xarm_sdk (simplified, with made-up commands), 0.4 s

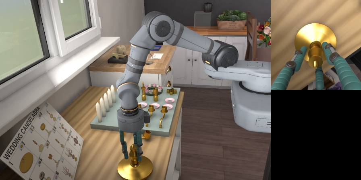R 524 180 78, -1 0 -100, -2 -100 0, 49. Camera 263 933 746, 27 -86 -43, -96 -27 -7
arm.set_servo_cartesian([523.8, 179.9, 77.9, -179.8, 0.3, -1.4])
arm.set_gripper_position(325)

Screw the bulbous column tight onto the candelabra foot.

arm.set_servo_cartesian([523.8, 180.1, 77.5, -180.3, 0.2, -23.9])
arm.set_gripper_position(219)
